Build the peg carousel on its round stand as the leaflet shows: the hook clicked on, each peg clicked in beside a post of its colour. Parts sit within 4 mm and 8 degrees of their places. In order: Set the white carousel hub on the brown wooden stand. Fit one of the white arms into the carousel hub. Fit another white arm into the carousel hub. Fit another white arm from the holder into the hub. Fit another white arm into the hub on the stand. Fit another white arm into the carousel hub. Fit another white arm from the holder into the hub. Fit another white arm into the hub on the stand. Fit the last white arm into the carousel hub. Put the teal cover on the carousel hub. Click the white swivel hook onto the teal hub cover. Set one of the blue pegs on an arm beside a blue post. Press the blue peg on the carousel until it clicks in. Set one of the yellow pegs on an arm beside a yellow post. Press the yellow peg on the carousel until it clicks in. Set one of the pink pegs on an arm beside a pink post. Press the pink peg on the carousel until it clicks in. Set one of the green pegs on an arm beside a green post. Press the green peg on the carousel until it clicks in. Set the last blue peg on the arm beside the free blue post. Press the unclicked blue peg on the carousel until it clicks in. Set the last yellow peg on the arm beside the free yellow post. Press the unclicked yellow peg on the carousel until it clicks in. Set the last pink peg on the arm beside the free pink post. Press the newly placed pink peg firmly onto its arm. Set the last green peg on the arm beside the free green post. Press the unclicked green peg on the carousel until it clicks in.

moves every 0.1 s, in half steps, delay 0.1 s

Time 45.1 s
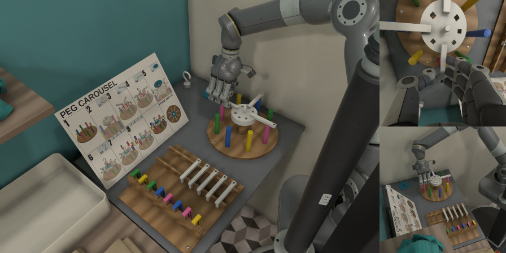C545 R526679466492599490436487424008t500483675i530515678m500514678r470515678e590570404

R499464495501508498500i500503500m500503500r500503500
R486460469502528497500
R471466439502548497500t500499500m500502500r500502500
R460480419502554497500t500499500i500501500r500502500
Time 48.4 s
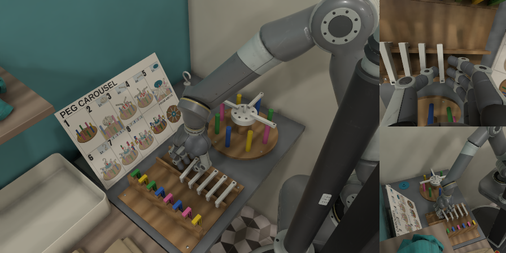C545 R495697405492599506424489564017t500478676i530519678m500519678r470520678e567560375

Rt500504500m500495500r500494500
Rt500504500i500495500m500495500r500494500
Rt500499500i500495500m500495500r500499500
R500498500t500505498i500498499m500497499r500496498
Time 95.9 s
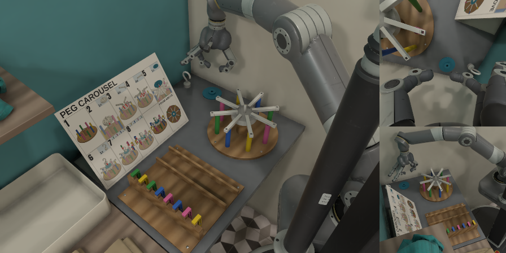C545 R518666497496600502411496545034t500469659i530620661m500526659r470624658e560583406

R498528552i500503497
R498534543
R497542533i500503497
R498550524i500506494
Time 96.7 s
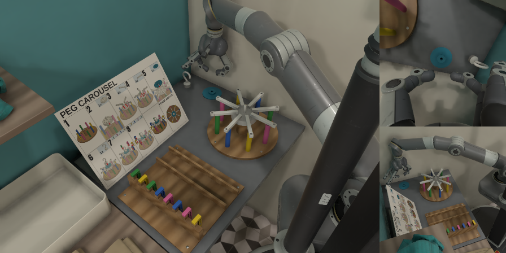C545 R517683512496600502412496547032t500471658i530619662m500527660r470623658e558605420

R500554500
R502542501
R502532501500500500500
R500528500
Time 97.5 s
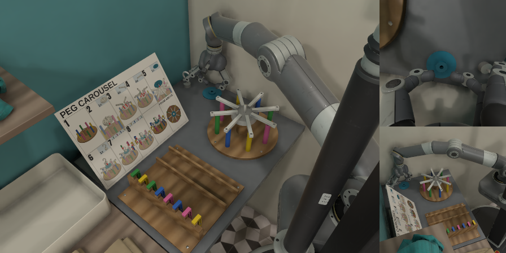C545 R517700512496600502412496547032t500471658i530619662m500527660r470623658e558610422

hold
R501514498
R501528498e491510499
R501530498
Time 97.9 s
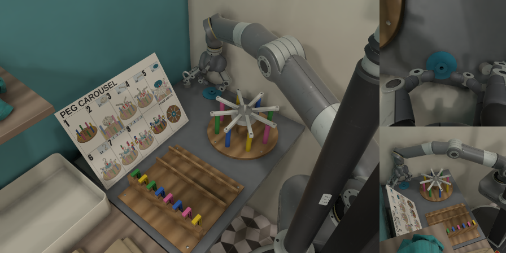C545 R517702512496600502412496547032t500471658i530619662m500527660r470623658e557610422

R498524499
R500518500
R500514500
R500506500
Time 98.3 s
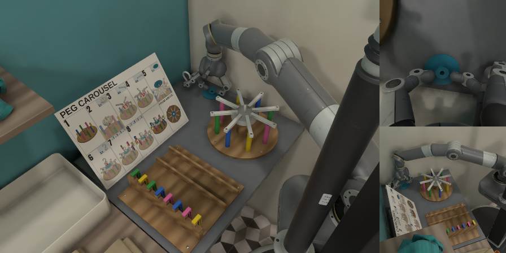C545 R517707512496600502412496547032t500471658i530619662m500527660r470623658e556612422

hold
R500500500
hold
Rt500504500m500496501
Rt500505500
Rm500495500
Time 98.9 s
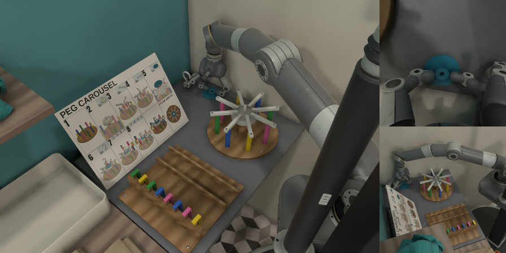C545 R517708512496600502412496547031t500472658i530619662m500526660r470623658e556613422

Rt500504500m500495500
Rm500495500
Rt500500499i500505496m500496498r500500499
Rt500501498i500503498m500495497r500498502
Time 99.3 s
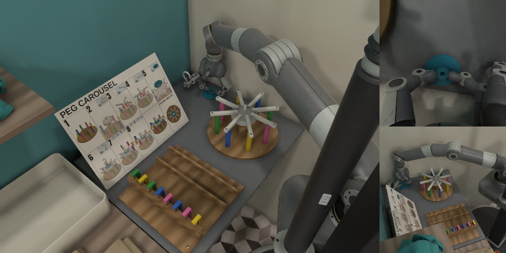C545 R517708512496600502412496547023t500475659i530619662m500522661r470623658e556613422

Rt500503498i500500499m500494497r500497502
Rt500504498i500498502r500498501
Ri500495504m500494498r500498501
Rt500505498i500492506m500493498r500499500
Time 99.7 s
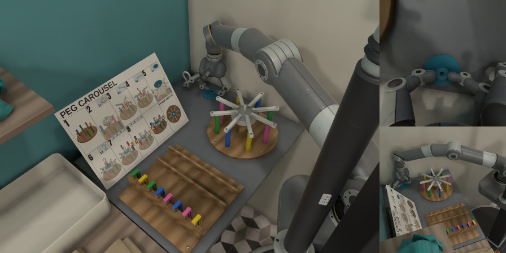C545 R517708512496600502412496547023t500475658i530619661m500521660r470616664e556613422

R500496500i500494504m500492497r500501499
R500478500t500506497i500494504r500502499
R500454500t500507497i500493504m500491496r500502498
R500422500i500492505m500490496r500501499
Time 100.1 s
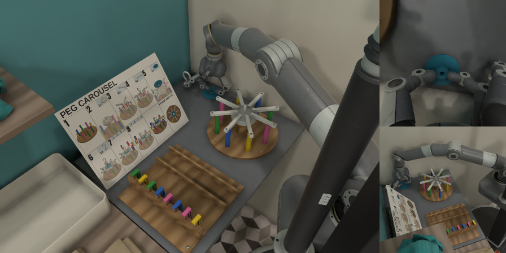C545 R517706512496600502412496547022t500475658i530612667m500520660r470611668e556612422

R501400498t500507497i500492505m500489495r500498501
R501388498t500508496i500492504m500488494r500493504
R504388493
R509392480i500494503m500487494r500492505
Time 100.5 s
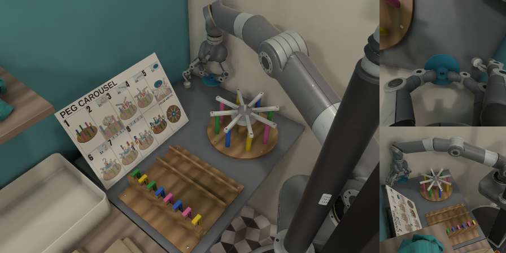C545 R517686512496600502412495547021t500475658i530602673m500520661r470609669e558604420

R518400462i500496502r500492504
R524430442
R531462430i500498501r500495502
R535482421498498499500i500498501r500495502
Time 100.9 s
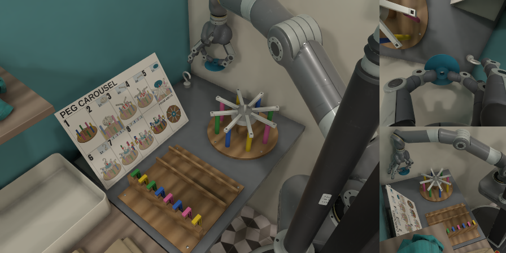C545 R521665504496600503412495547021t500475658i530597675m500520661r470599674e561589411

R539490409498494499500
R544496401499488497500e529420419
R546498397499480497500
R545500394498470496500
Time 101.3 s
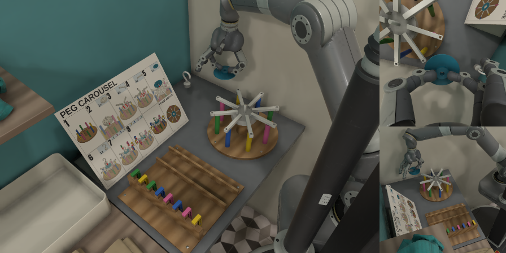C545 R529663485496600503410495543021t500475658i530595676m500520661r470595676e567569394

R548500394498460496500
R544502396498454496500
R542510404496450495500
R534522422496454495500
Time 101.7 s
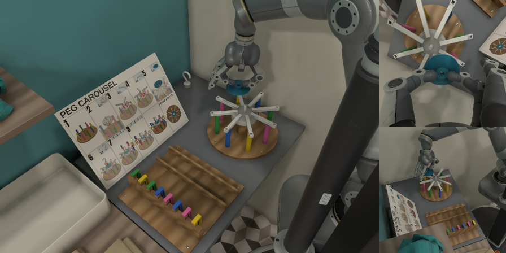C545 R539663461497600502401497516021t500475658i530595676m500520661r470595676e578556376

R519534460498470496500
R506538490499486497500
R499524502498496499500
hold
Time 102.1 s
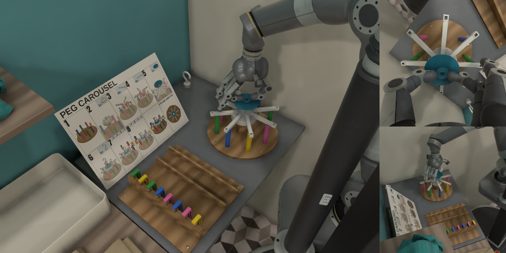C545 R544669451499600501400499492021t500475658i530595676m500520661r470595676e582554372

hold
R500500500
hold
hold
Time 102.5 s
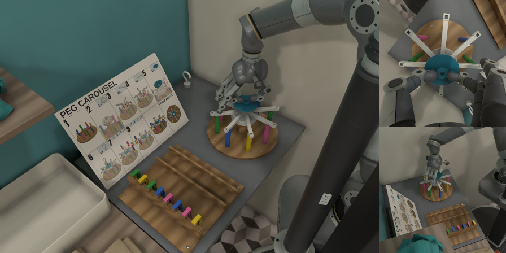C545 R544670451499600500400499492021t500475658i530595676m500520661r470595676e581554372

hold
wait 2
R500504500500500504500
R502510501499500509500
R503512499
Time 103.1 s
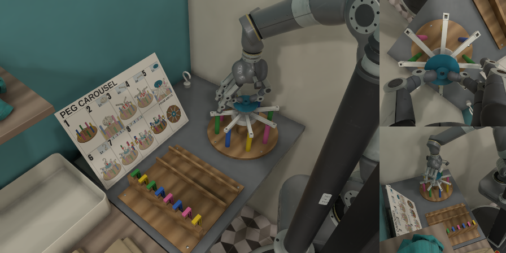C545 R543671451498600500400498492021t500475658i530595676m500520661r470595676e582554372

R501510498
R498510499
R500510500
R502512501
